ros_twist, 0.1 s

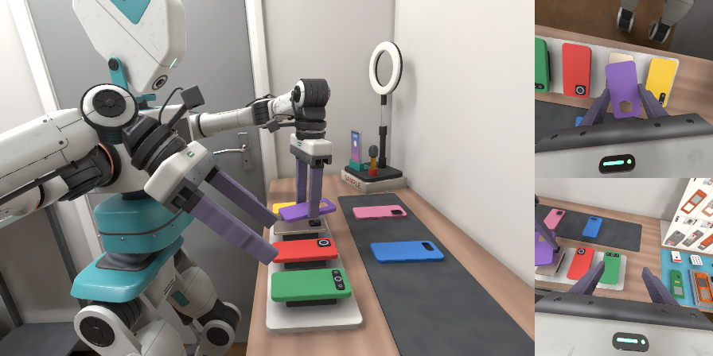R 438 -323 167, 69 10 -72, 14 -99 0, 87. L 478 -44 85, -9 -1 -100, -43 90 3, 64. Camera 520 -683 368, -19 93 -30, 98 17 -10

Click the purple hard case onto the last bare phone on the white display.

right_twist: {linear: {x: 0.000, y: 0.000, z: 0.000}, angular: {x: 0.00, y: 0.00, z: 0.00}}
right_gripper: {position: 0.087}
left_twist: {linear: {x: -0.051, y: -0.056, z: -0.034}, angular: {x: -0.11, y: 0.02, z: -0.85}}
left_gripper: {position: 0.054}
